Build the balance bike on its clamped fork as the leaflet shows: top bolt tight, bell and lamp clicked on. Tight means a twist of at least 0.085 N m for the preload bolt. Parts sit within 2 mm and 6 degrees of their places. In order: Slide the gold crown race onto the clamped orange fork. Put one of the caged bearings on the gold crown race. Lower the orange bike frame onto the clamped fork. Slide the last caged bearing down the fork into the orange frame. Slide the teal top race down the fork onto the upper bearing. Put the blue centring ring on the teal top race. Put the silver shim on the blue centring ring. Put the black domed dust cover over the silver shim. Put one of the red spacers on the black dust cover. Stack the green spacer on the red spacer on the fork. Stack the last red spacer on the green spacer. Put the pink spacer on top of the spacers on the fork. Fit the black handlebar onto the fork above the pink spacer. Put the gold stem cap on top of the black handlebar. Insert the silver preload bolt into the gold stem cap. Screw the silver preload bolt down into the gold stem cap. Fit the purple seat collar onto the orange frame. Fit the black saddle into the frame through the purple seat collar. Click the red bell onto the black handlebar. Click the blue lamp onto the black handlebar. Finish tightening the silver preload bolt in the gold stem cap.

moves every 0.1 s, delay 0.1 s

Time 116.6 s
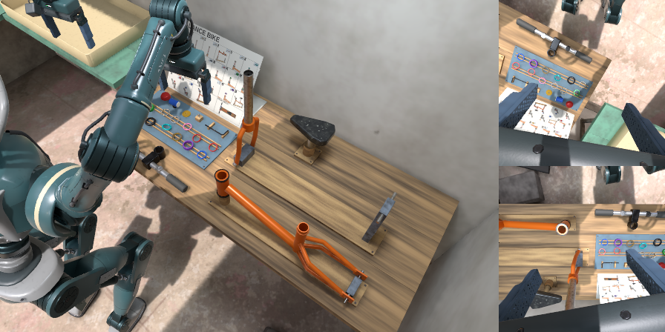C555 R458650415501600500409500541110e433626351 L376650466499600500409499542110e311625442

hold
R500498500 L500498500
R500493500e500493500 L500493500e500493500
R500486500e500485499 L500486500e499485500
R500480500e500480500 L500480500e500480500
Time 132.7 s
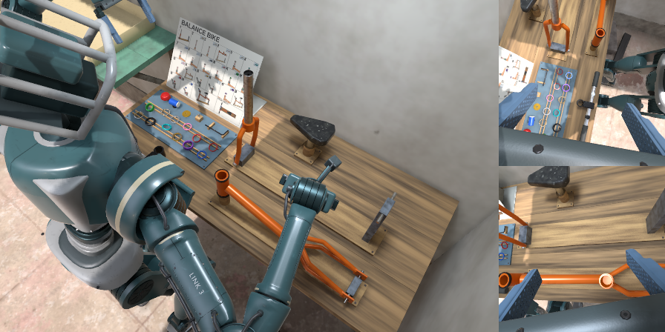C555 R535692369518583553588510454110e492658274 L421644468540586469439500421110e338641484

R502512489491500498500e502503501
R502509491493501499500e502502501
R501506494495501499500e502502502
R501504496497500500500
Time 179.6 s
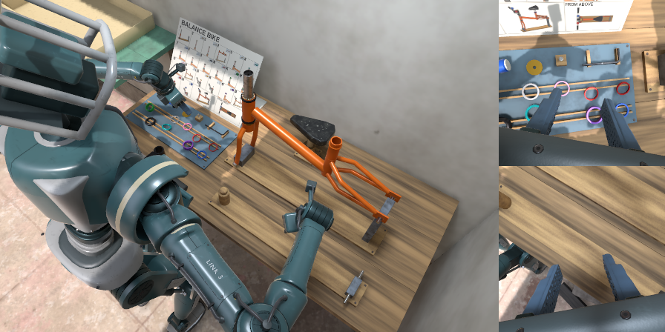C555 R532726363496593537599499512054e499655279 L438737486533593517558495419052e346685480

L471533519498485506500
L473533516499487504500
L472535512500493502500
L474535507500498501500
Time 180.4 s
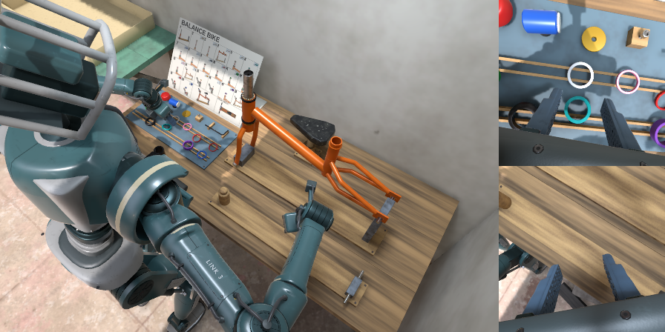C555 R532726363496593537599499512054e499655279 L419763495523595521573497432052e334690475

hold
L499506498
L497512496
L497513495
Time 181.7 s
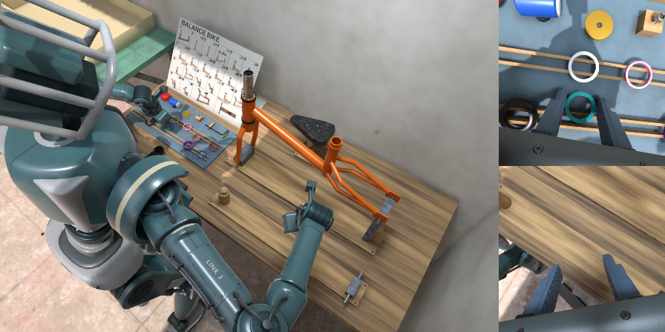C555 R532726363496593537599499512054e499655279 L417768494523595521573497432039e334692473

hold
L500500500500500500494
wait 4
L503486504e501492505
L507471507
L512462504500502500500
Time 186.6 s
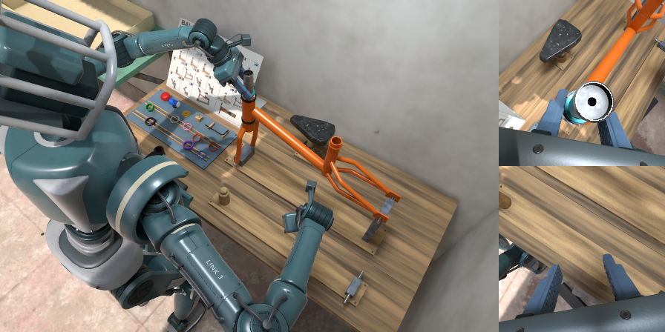C555 R532726363496593537599499512054e499655279 L499682449558581487478500402038e400665477

hold
hold
L500500500500500500511
hold
hold
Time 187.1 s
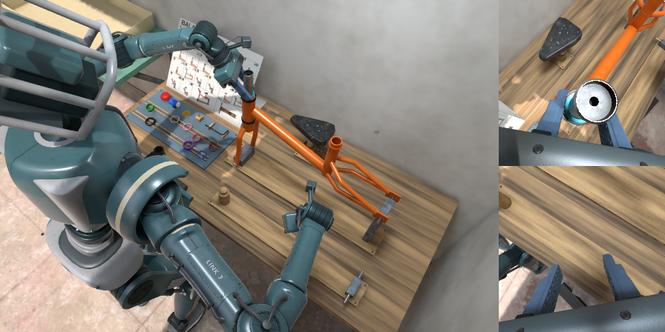C555 R532726363496593537599499512054e499655279 L499683449557581487478500402038e400666477

hold
L497499501
L484497504
L470498506
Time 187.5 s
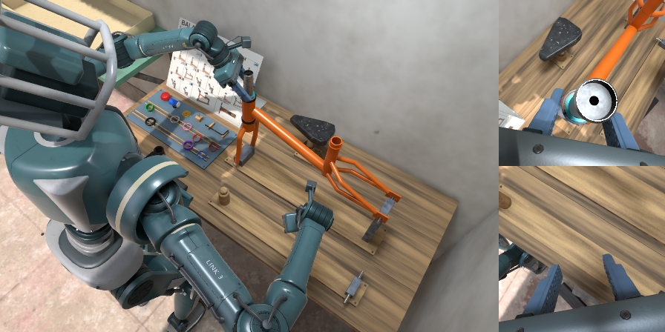C555 R532726363496593537599499512054e499655279 L498683449557581487478500403049e399666477

L462508507
L462521507500501500500
L470536505500502500500
L478547502500502501500
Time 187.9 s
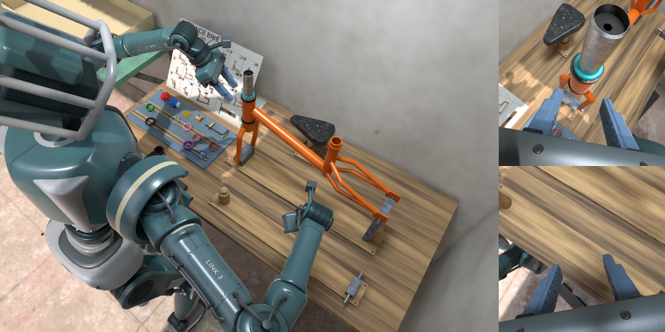C555 R532726363496593537599499512054e499655279 L484687453558581487477500403049e385670483

L481551501500502501500
L482551501500502500500
L481553501500502500500
L482551502500502500500
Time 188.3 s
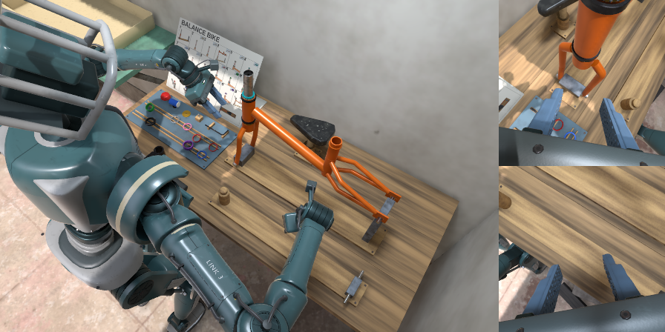C555 R532726363496593537599499512054e499655279 L476705454557581485475500403049e373682483

L482551502500502500500
L481551502500502500500
L481551501500502500500
L482551501501502501500
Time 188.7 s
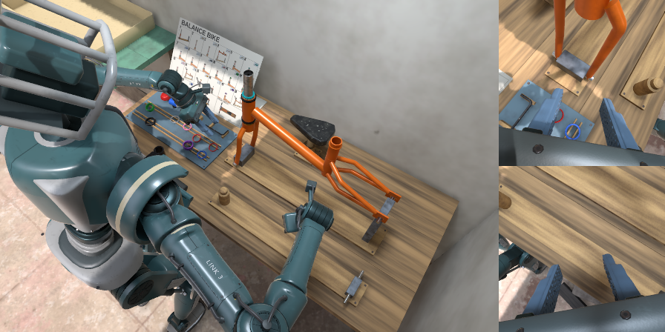C555 R532726363496593537599499512054e499655279 L467731455557581483472500404049e361691479

L481551502501502501500
L480548502
L483540502
L487529501
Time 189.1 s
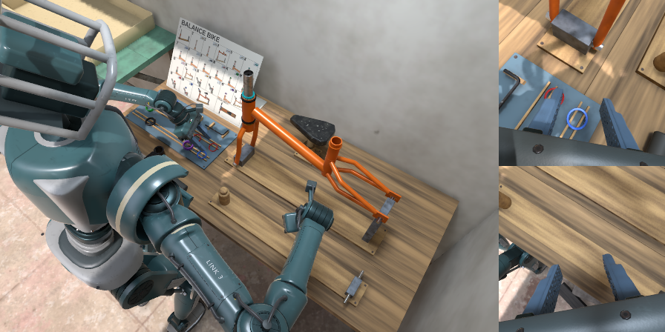C555 R532726363496593537599499512054e499655279 L459753456556581482469500405049e354698475

L493515500
L498505500500500500500
hold
hold
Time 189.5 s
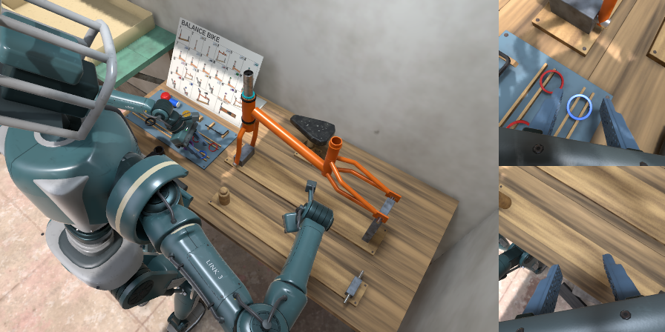C555 R532726363496593537599499512054e499655279 L455761456556581482469500405049e351700473

L500505499
L501511499
L501513499
L500511499
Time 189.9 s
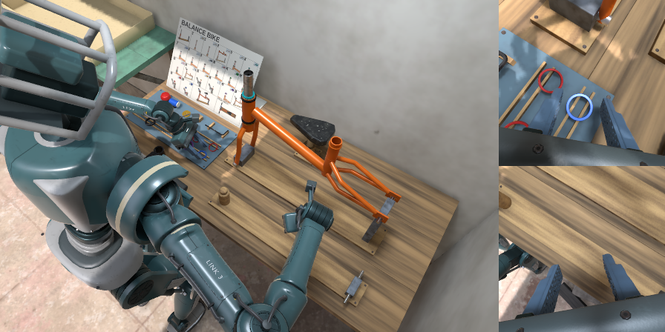C555 R532726363496593537599499512054e499655279 L455763456556581482469500405049e351701473

L499506500
hold
L500500500
L500500500500500500482
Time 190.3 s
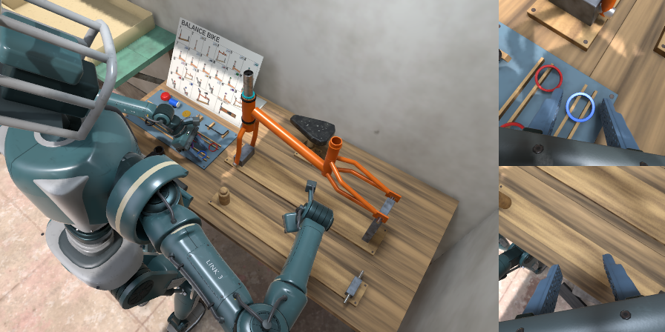C555 R532726363496593537599499512054e499655279 L455766456556581482469500405049e352702472

hold
hold
hold
hold
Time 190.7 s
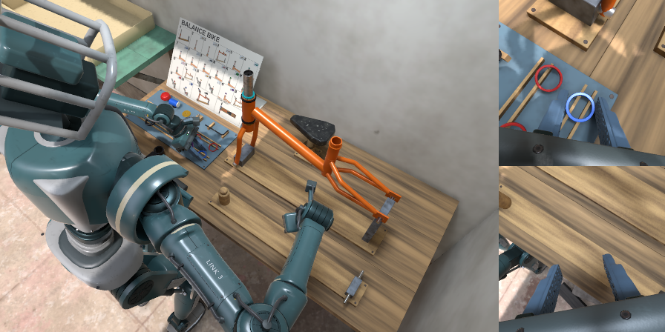C555 R532726363496593537599499512054e499655279 L455767456556581482469500405035e352702472

L500500500500500500495
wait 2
L501485500
L501469500
L504458500
L508453499
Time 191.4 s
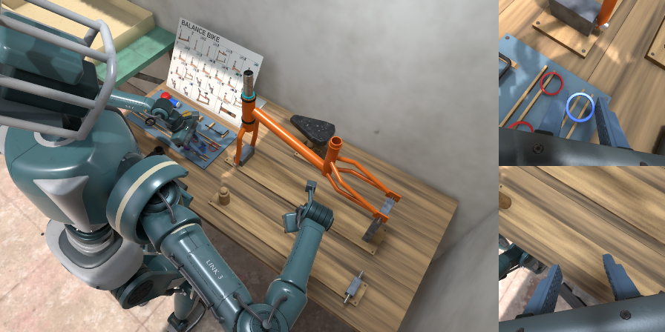C555 R532726363496593537599499512054e499655279 L456758455556581482469500405035e351700473

L512451500500499500500e509483512
L515450500e513483512
L515450498499499500500e516484511
L515451498499498500500e518484510
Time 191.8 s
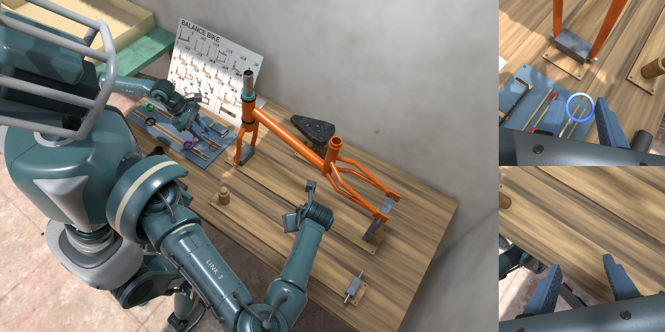C555 R532726363496593537599499512054e499655279 L461736455556581483470500404035e355693478

L516451499
L516451499500499500500
L515451499500499500500
L515451499500498500500
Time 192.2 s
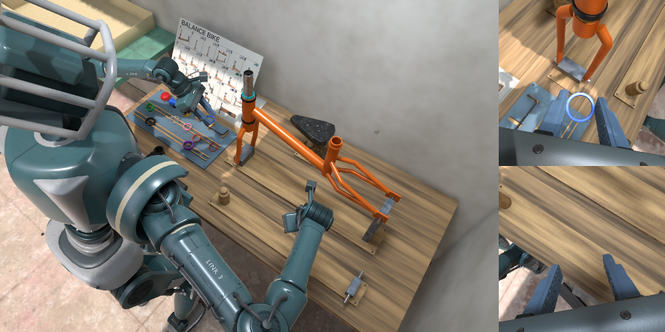C555 R532726363496593537599499512054e499655279 L467714454556581484472500404035e363685482

L515451499
L515451499500499500500
L515451499500499499500
L515451499500499499500
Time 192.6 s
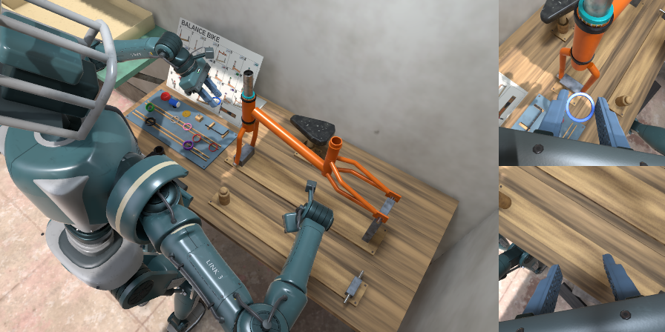C555 R532726363496593537599499512054e499655279 L474692454557581485474500403035e374676484

L515451499500498500500
L516450499
L517452499500499500500
L520455498500498499500
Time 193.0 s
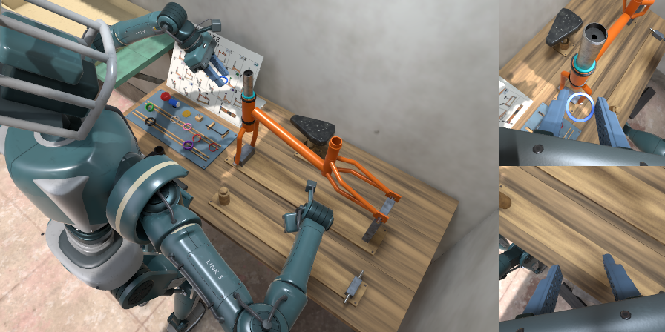C555 R532726363496593537599499512054e499655279 L480670453557581486476500403035e385663484

L530468495
L539483493
L536498493
L525506495
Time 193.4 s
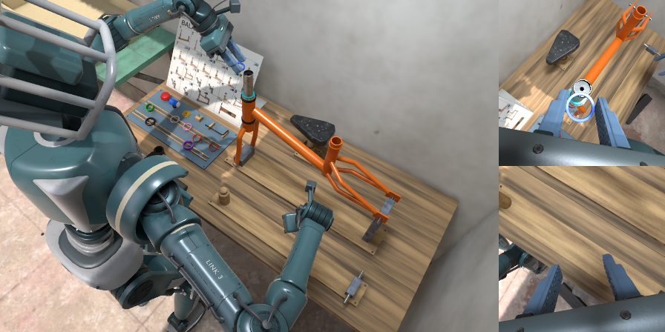C555 R532726363496593537599499512054e499655279 L494659450557581487478500403035e398653479

L512505498
L504502500
hold
hold
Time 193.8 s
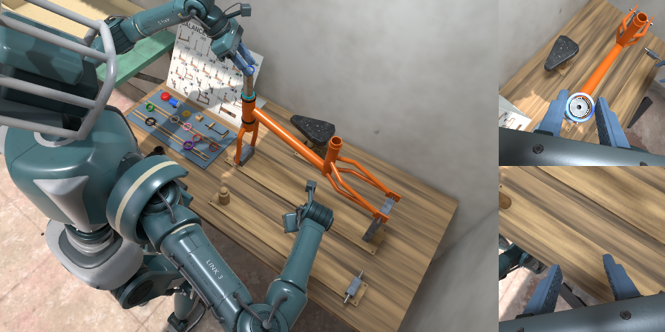C555 R532726363496593537599499512054e499655279 L499660449558581487478500402035e403652476

L500504500
L500508500
L500511500
L500514500
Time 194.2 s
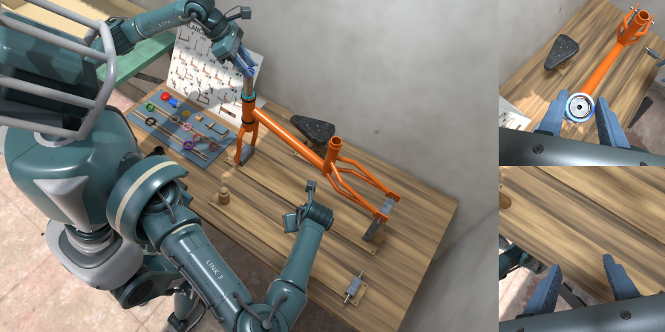C555 R532726363496593537599499512054e499655279 L499663449558581487478500402035e403653476

L500523500
L500531500
L500533500
L500528500
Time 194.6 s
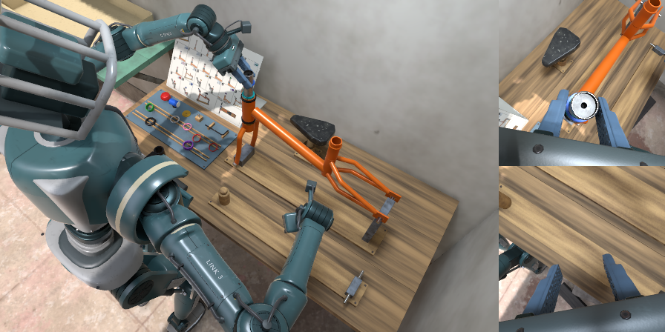C555 R532726363496593537599499512054e499655279 L499674449558581487478500402035e401659477

L500520500
L500513499
L500506500
hold
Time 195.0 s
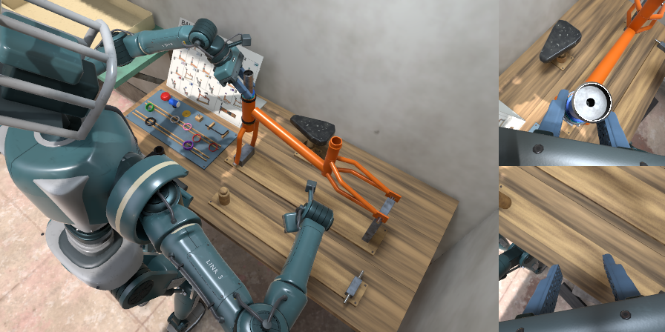C555 R532726363496593537599499512054e499655279 L499682449558581487478500402035e400664477

hold
hold
L500500500500500501512
hold
hold
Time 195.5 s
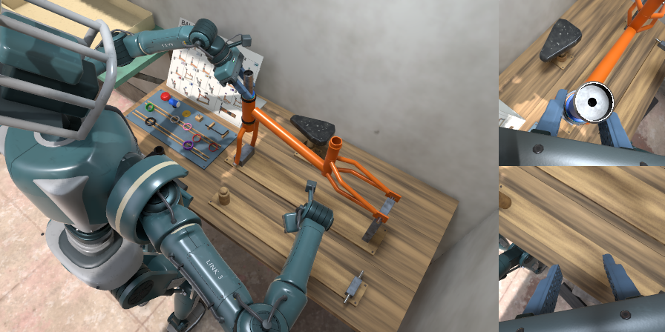C555 R532726363496593537599499512054e499655279 L499682449557581487478500402043e400664477

hold
L492499501
L478497504
L466499509500500500503
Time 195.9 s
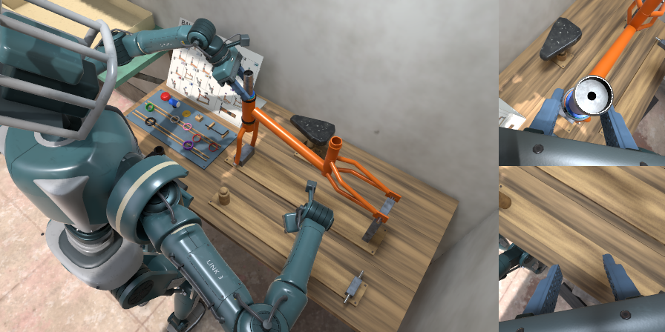C555 R532726363496593537599500512054e499655279 L496681449557581487478500402047e399664478

L459504513500501500500
L460515517
L465528521500501500500
L470535522500502500500
